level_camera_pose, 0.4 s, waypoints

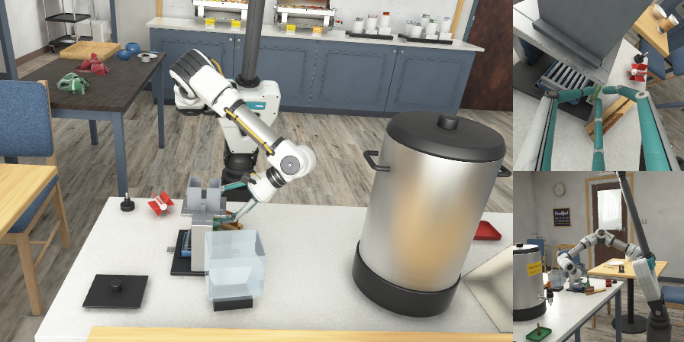R -66 639 966, -72 69 5, -3 -10 99, 18, tips 0 -16 200, 13 8 199, -14 8 200. Base. Camera 700, 3 45 89, 100 -8 0
R484660492428569505497490599018t500500500i500500500m500500500 B500500500

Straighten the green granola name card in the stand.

R483660492428569504497490599009t500506500i496498500m505497500
